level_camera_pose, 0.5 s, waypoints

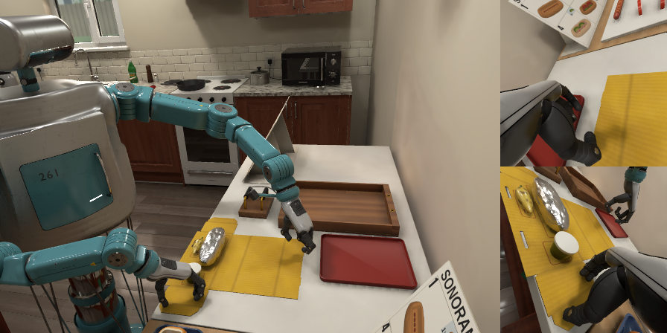R -218 654 671, 1 100 0, 95 0 31, 61, tips 14 7 124, 21 84 125, 4 83 125. L 87 610 792, -7 99 8, -61 -11 79, 28, tips 16 -17 108, 16 -76 108, 6 -43 74. Base. Camera 670, -3 41 91, 100 7 0
R446664418501600500595500531061t500500500i500500500m500500500 L522653448493599508439489579028t500500500i500500500m500500500 B500500500

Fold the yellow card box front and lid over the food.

R445667417500600500595500531058t502505500i499501501m499502501 L522657448493599508439489579028t500500499i500501500
